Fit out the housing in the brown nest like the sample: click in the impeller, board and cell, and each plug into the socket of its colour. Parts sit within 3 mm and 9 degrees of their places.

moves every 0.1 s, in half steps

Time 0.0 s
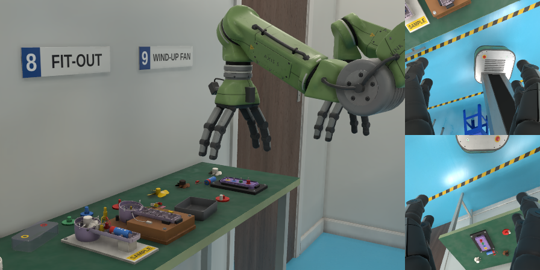C511 R595557563500600500419500441126t518426647i518574647m482574647r482426647e657511521 L523557511500600500581500559126t518574647i518426647m482426647r482574647e578519463

R502500499 L502498499
hold
hold
R502498499
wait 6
B503499503
B511498512
B523496525
B535495538
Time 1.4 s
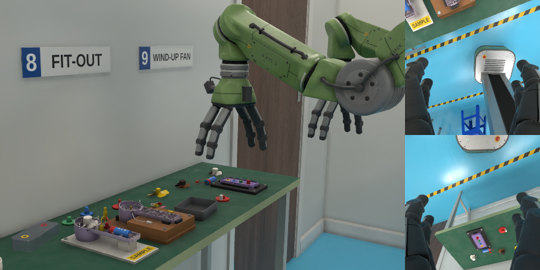C511 R591556565500600501421500439126t518426647i518574647m482574647r482426647e653511525 L521556510500600501579500561126t518574647i518426647m482426647r482574647e576519465

B545493547
B552493554
B556492559
B558493562
B557493561
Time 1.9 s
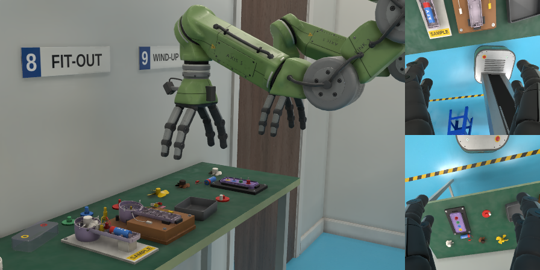C511 R556557581500600500436500423126t518426647i518574647m482574647r482426647e629511552 L499557513500600500564500577126t518574647i518426647m482426647r482574647e565519477

B552493557
B546494550
B538495541
B528496529
B515497517
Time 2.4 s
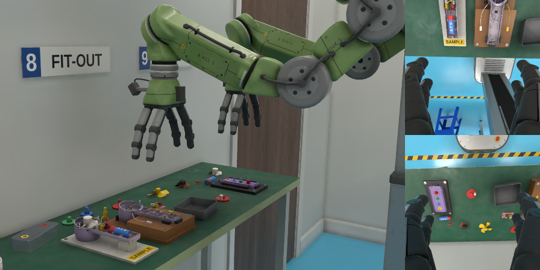C511 R531557586500600500448500415126t518426647i518574647m482574647r482426647e605511569 L485557510501600500552500585126t518574647i518426647m482426647r482574647e555519485

hold
hold
hold
L502500499
hold
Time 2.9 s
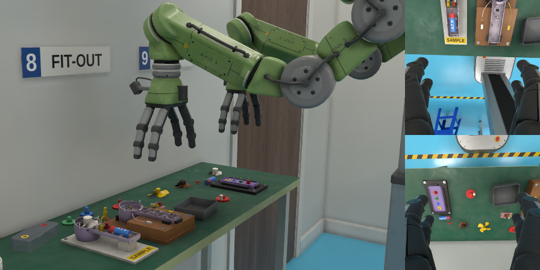C511 R531557585500600500448500414126t518426647i518574647m482574647r482426647e604511570 L486557508500600500552500586126t518574647i518426647m482426647r482574647e554519486

hold
hold
hold
hold
hold
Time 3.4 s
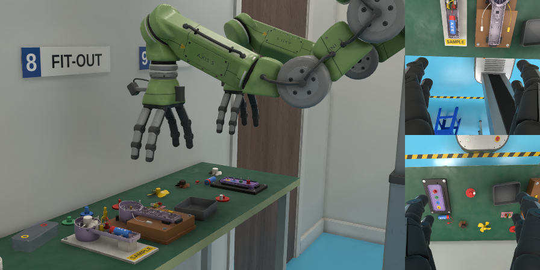C511 R530557585500600500448500414126t518426647i518574647m482574647r482426647e604511570 L484557509500600500552500586126t518574647i518426647m482426647r482574647e554519486

R502484503501500502500t500505500i500495500m500495500r500505500 L499484496500494500500t500495500i500505500m500505500r500495500
R500470513502500503500t500510500i500490500m500490500r500510500e494498502 L492470496500486500500t500489500i500511500m500511500r500489500
R495456536504500505500t500512500i500489500m500489500r500511500e488500504 L482456489500466500500t500488500i500512500m500512500r500488500
R491454562503500508500t500510500i500489500m500489500r500511500e482498509 L474450482500444500500t500490500i500511500m500511500r500489500
R485466588504500509500t500507500i500489500m500489500r500511500 L468460477500426500500t500493500i500511500m500511500r500489500e474466505
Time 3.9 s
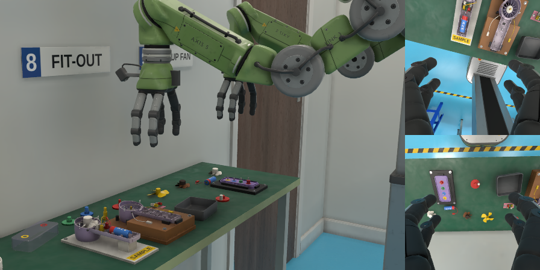C511 R528548594495600502449499414105t518440647i518560647m482560647r482440647e601511571 L480548506500600500524499597104t518560647i518440647m482440647r482560647e550514487

R483486605506500508500t500505500i500489500m500489500r500511500 L467476475500418500500t500495500i500511500m500511500r500489500e474472505
R483496612506502508500t500505500i500489500m500489500r500511500 L465488473500414500500t500495500i500511500m500511500r500489500e472488503
R483498615506502508500t500506500i500489500m500489500r500511500 L467494475498414501500t500494500i500511499m500511499r500489499e473496500
R483498615506500508500t500507500i500489500m500489500r500511500 L467496475498414501500t500493500i500511495m500511495r500489495e471500501
R483496615509500508500t500508500i500489500m500489500r500511500e476500525 L467494475498414501500t500492500i500512490m500512490r500488490e470498500
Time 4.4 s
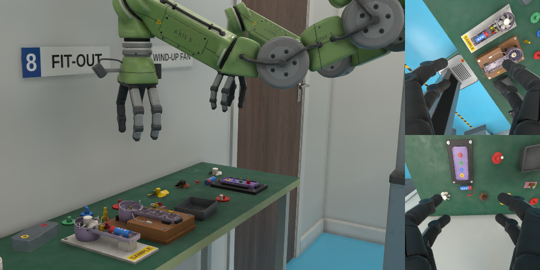C511 R523547623489599506448499414079t518449647i518544647m482544647r482456647e592511579 L471546500500600500450500587077t518551647i518458644m482458644r482542644e543510487

R484496613509500508500t500509500i500489500m500489500r500511500 L467494475500414500500t500491499i500513485m500513485r500487485e470496500
R482496613506500508500t500509500i500488500m500488500r500512500e479490528 L468496474501414502500t500491495i500511488m500511488r500489488e472494499
R482498613506500508500t500509500i500488500m500488500r500512500 L468498474501414502500t500491492i500510493m500510493r500490493e470494497
R482498613506502508500t500509500i500489500m500489500r500511500 L467496475498414501500t500491489i500510498m500510498r500490498e469492498
R483504605506502508500t500512500i500494500m500494500r500506500e479494538 L467494475498412501500t500488488i500512500m500512500r500488500e466492498
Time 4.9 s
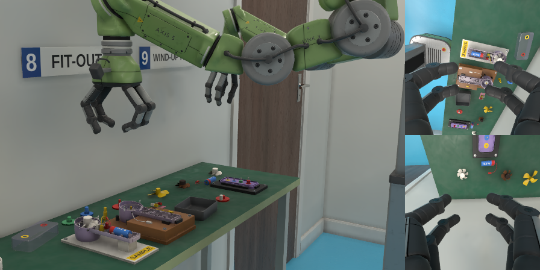C511 R518547653482598511448500415049t518463647i518528647m482528647r482472647e583507593 L462545493500600500404500528045t518536637i518475631m482475631r482525631e535508487

R485516591506500508500t500512499i500496499m500496499r500504499 L465494476500412500500t500490492i500512500m500512500r500488500e468488497
R489530563t500502499i500497499m500497499r500503499 L467494475500414500500t500492496i500511500m500511500r500489500e469486495
R496540535502500503500t500512496i500479493m500479493r500521493e492504516 L468496474498414501500t500494498i500506499m500506499r500494499e469488495
R500540513t500502500i500499500m500499500r500501500 L467494472498414501500t500495499i500504499m500504499r500496499e469490495
R501528504t500503501 L467494472501412502500t500493500i500502500m500502500r500498500e466488495
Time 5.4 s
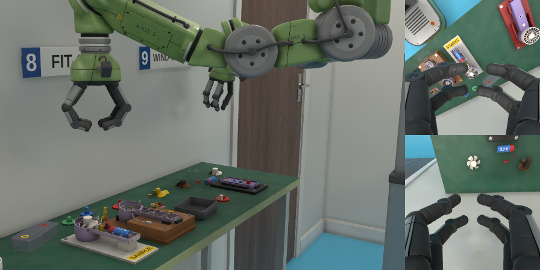C511 R516555665480597512448500415023t518476645i518515644m482515644r482485644e580507600 L453544488500600500408500460022t518525631i518486630m482486630r482514630e527505486

R500516500t500500502 L467496475501414502500t500489500e467488492
Rt500501501e498500501 L468498477498418501500t500493500e468494494
L477504482500440500500t500494500
L489510488500466500500t500499499i500503498m500503498r500497498
L499508496t500494496i500511494m500511494r500489494
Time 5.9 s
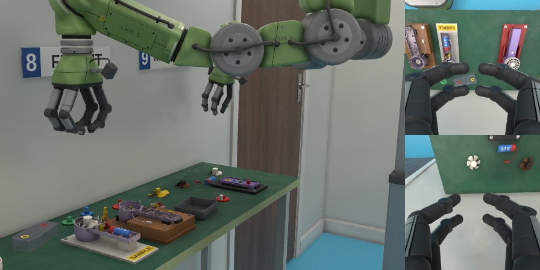C511 R515557665479597513448500415033t518475647i518524646m482524646r482476646e580508600 L446545482501600500447501415009t518514630i518489630m482489630r482511630e520504484

L503502500498496501500t500498499i500502499m500502499r500498499
L503498500t500499501i500497502m500497502r500503502
hold
hold
hold
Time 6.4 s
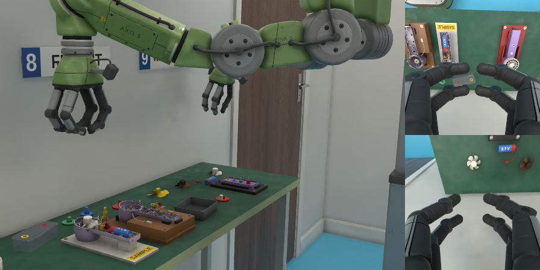C511 R515557665479597513448500415033t518475647i518524646m482524646r482476646e580508600 L446545483500600500448500415008t518513630i518488631m482488631r482512631e520505484

R502502499 L502502499i500499500
R502510499e498510501 L503510498e500512500
R503522500e498524501 L504522499e500526500
R503534500e498538501 L503536500e498538501
R503544500e498544501 L501546502e498546501
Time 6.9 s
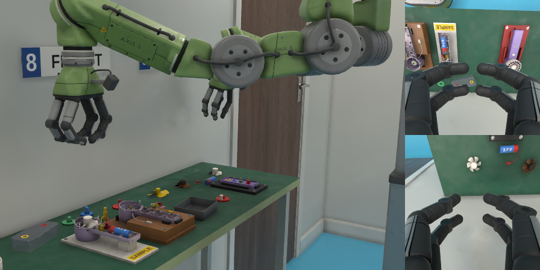C511 R515562665479597513448500415033t518475647i518524646m482524646r482476646e580512600 L446551483500600500448500415009t518513631i518487631m482488631r482512631e520509484

R502554499e500550500 L502554499e500552500
R502554499e500550500 L502554499e500552500
R502550499e500548500 L502550499e500550500
R502544499e498546501 L503544500e498546501
R503544498e498546501 L504542499e498546501
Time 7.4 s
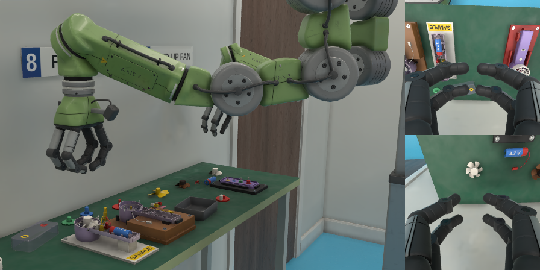C511 R515575665479597513448500415033t518475647i518524646m482524646r482476646e580524600 L446564483500600500448500415009t518513631i518487631m482488631r482512631e521522484

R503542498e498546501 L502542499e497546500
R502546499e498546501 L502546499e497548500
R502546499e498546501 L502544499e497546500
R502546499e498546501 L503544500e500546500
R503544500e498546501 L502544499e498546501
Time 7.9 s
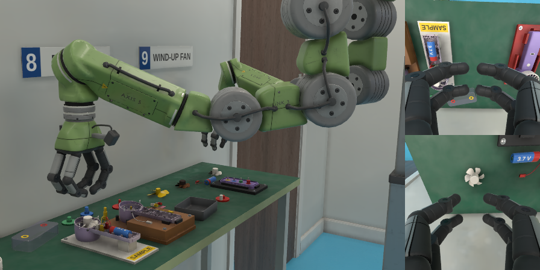C511 R515588665479597513448500415033t518475647i518524646m482524646r482476646e580536600 L446577483500600500448500415009t518513631i518487631m482488631r482512631e521534484

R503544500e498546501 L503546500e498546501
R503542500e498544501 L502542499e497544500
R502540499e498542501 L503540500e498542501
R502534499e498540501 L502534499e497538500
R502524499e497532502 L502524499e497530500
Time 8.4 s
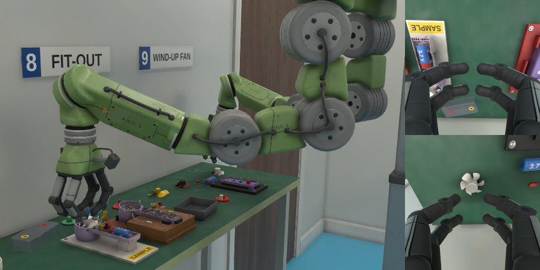C511 R516598665479597513448500415033t518475647i518524646m482524646r482476646e580548600 L446587483500600500448500415009t518513631i518487631m482488631r482512631e521545484

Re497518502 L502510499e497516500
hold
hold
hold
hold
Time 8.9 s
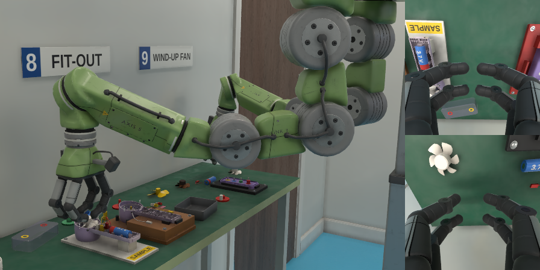C511 R516599665479597513448500415033t518475647i518524646m482524646r482476646e580550600 L446588483500600500448500415009t518513631i518487631m482488631r482512631e520547484

hold
R504488499
R510474503
R526456508
R545452514
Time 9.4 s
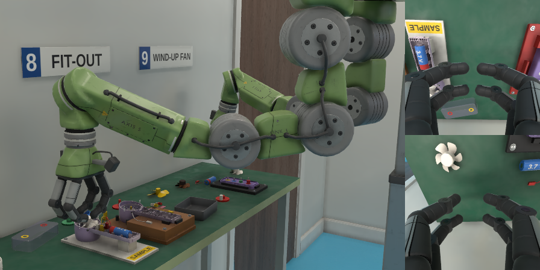C511 R518594666479597513448500415033t518475647i518524646m482524646r482476646e581549601 L446588483500600500448500415009t518513631i518487631m482488631r482512631e520547484

R557476517
R561508519
R547532513
R526540508
R510536503
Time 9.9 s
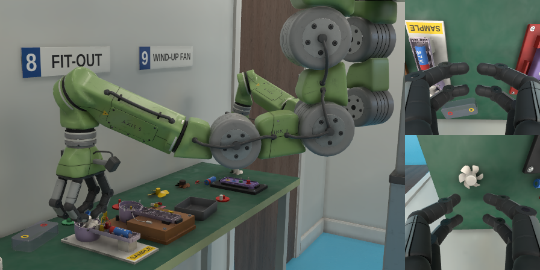C511 R530597670479597512448500415033t518475647i518524646m482524646r482476646e586550600 L446588483500600500448500415009t518513631i518487631m482488631r482512631e520547484

R506526501
R504512499
hold
hold
hold
hold
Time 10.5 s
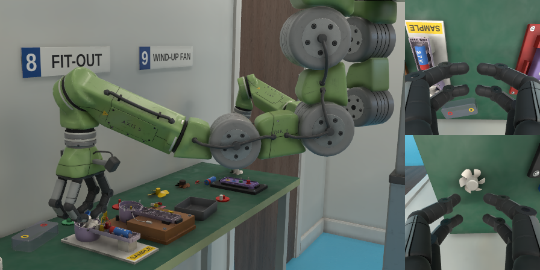C511 R530600670479597513448500415033t518475647i518524646m482524646r482476646e587552599 L446588483500600500448500415009t518513631i518487631m482488631r482512631e520547484

R506516495
R511530492
R511536492
R506528495
R503516498
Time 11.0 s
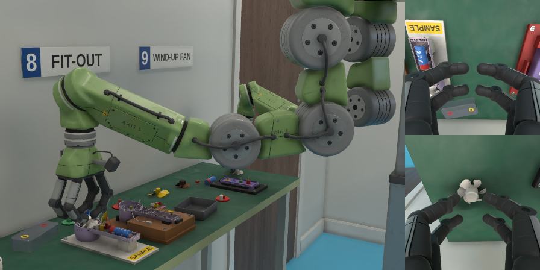C511 R531605669479597513448500415033t518475647i518524646m482524646r482476646e588555598 L446588483500600500448500415009t518513631i518487631m482488631r482512631e520547484

R502506499
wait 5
R503498500
hold
hold
R502498499
hold
Rt500506500i500495500m500495500r500505500
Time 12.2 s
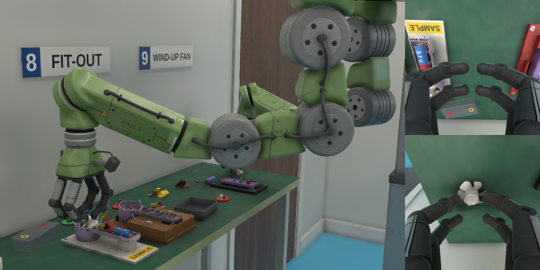C511 R532607669479597513448500415033t518475647i518524646m482524646r482476646e588555598 L446588483500600500448500415009t518513631i518487631m482488631r482512631e520547484

Rt500511500i500490500m500490500r500510500
Rt500513496i500483495m500483495r500517495
Rt500502500i500499500m500499500r500501500
Rt500499500i500501500m500499501r500502501
Rt500517493i500478490m500482492r500518492
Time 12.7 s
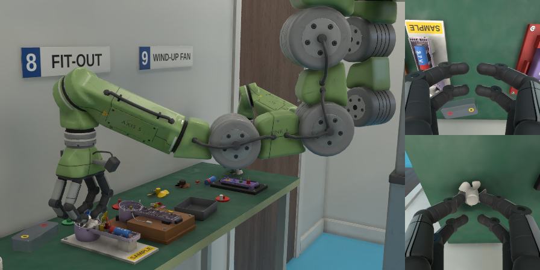C511 R532607669479597513448500415019t518483647i518518646m482515646r482485646e588555598 L446588483500600500448500415009t518513631i518487631m482488631r482512631e520547484

Rt500535480i500455470m500457471r500543471
Rt500543467i500445450m500449451r500551451
R500492497t500539472i500449457m500460464r500540464
R499478496t500535477i500452464m500463471r500536471
R498456494t500532480i500454468m500466475r500534475
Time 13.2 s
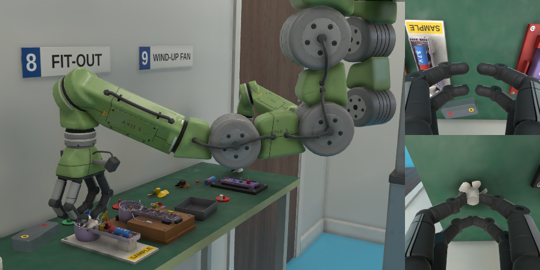C511 R531604668479597513448500415012t518487645i518515645m482505641r482496641e588554597 L446588483500600500448500415009t518513631i518487631m482488631r482512631e520547484

R498436491t500531482i500456471m500468477r500532477
R494424485t500530483i500457472m500468478r500531478
R487422475t500529483i500458473m500469479r500530479
R474436455t500529484i500459474m500471480r500529480
R458464429t500528485i500460476m500472481r500528482
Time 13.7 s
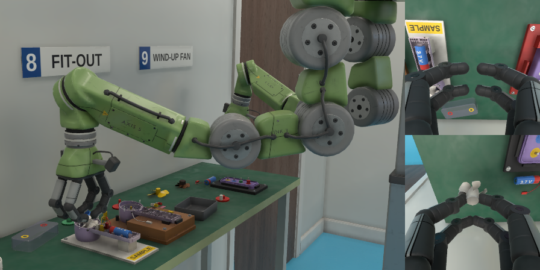C511 R527587661479597513448500415013t518487645i518515645m482505642r482496642e587549596 L446588483500600500448500415009t518513631i518487631m482488631r482512631e520547484

R448488409t500527485i500461477m500473482r500527482
R442498401t500526486i500462478m500474483r500526483
R442500401i500464479m500475484r500525484
R442500401t500525487i500464480m500476485r500524485
R442500401t500524488i500465481m500476486
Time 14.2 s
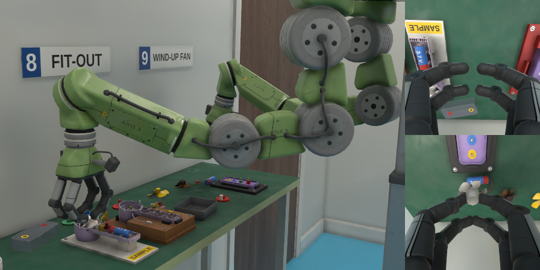C511 R512586636479597513448501415013t518486646i518515645m482505642r482495642e585551586 L446588482500600500448500415009t518513631i518487631m482488631r482512631e520547484

R442500401m500477486r500523486
R443498403i500466481
R443498403t500523489i500467482m500478487r500522487
R443498403i500468483r500521488
R442500401t500522489m500479488r500520488
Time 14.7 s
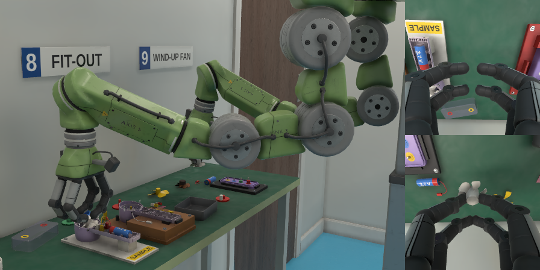C511 R497586610480597513448501415013t518486646i518515645m482505642r482495642e579552580 L446588482500600500448500415009t518513631i518487631m482488631r482512631e520547484

R443498403t500521490i500469485m500480489r500519489
R443498403i500471486m500482490r500518490
R443498403t500520491
R443498403t500519491i500472486m500483491r500517491
R443498403t500518492i500473487m500484492r500516492
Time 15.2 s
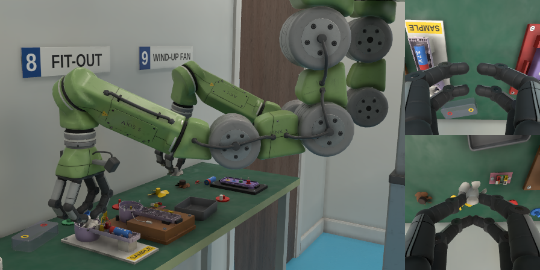C511 R481586585480597513448501415014t518486646i518515646m482505643r482495643e568551573 L446588482500600500448500415009t518513631i518487631m482488631r482512631e520547484

R443498403i500474488m500485492r500515492
R443498403t500517493i500475489m500486493r500514493
R443498403t500516493i500476489m500487493r500513493
R443496403i500478490m500488494r500512494
R443496403t500515494i500479491m500490495r500510495
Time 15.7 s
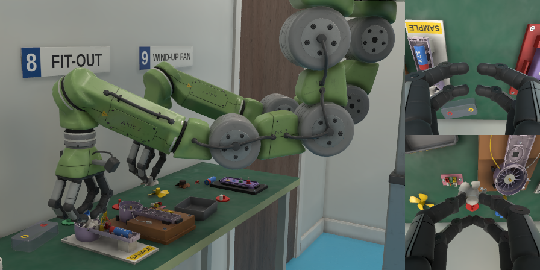C511 R466586559480597513448501415014t518485646i518515646m482506643r482495643e554546563 L446588482500600500448500415009t518513631i518487631m482488631r482512631e520547484

R449504414t500514494i500480492m500491496r500509496
R459518431t500513494i500481492
R473524453i500482492m500492496r500508496
R487524475t500512495i500483493m500493497r500507497
R497516492
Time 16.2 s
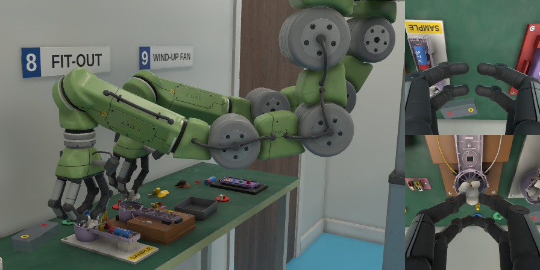C511 R458591545480597513448501415014t518485646i518515646m482506643r482494643e545541555 L446588482500600500448500415009t518513631i518487631m482488631r482512631e521547484

R503508500t500513495i500482493m500492496r500508496
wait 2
Rt500512495i500484493m500493497r500506497
Rt500511495i500485494m500494497
Rt500511496m500495498r500505498
R502498503
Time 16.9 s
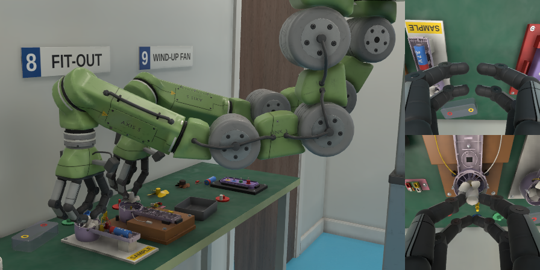C511 R457592545479597513448500415014t518485647i518515646m482506643r482494643e545542555 L446588482500600500448500415009t518513631i518487631m482488631r482512631e520547484

Rt500511495i500484494m500494497r500506497
hold
Rt500510496i500486495m500496498r500504498
Rt500511496m500495498r500505498
Rt500514494i500481492m500491495r500509495
